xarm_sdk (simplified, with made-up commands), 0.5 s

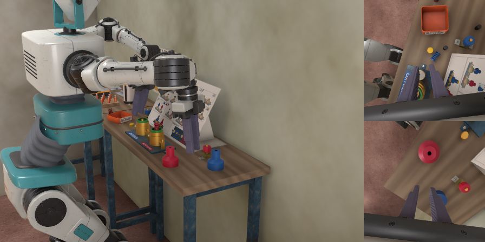R 353 -315 78, 6 -10 -99, 87 48 0, 27. L 358 128 83, -12 27 -96, 91 40 0, 25. Base. Camera -354 -1477 629, 47 82 -32, 87 -50 0
right.set_servo_cartesian([353.3, -315.0, 78.0, 180.0, 6.9, 119.0])
right.set_gripper_position(176)
left.set_servo_cartesian([358.3, 127.9, 82.6, 179.9, -17.1, 113.9])
left.set_gripper_position(169)
base.move(0.0, 0.0, 0.0)

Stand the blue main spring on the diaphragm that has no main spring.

left.set_servo_cartesian([369.2, 158.7, 56.3, 179.9, -36.4, 74.0])
